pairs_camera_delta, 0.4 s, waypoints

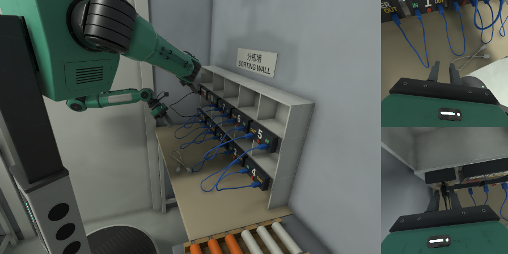R 29 -227 1311, 54 69 49, 29 39 -87, 26. L -110 -14 1144, 61 77 16, -26 39 -88, 26. Base. Camera 605, 1 -91 -42

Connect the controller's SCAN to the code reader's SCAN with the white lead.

R: position x=-2 y=-5 z=-3 rotation rx=+0.0 ry=+0.3 rz=+0.7 | L: position x=+2 y=+1 z=-6 rotation rx=-0.1 ry=+1.4 rz=+0.6 | base forward=+0 left=+0 turn_left=+0.0
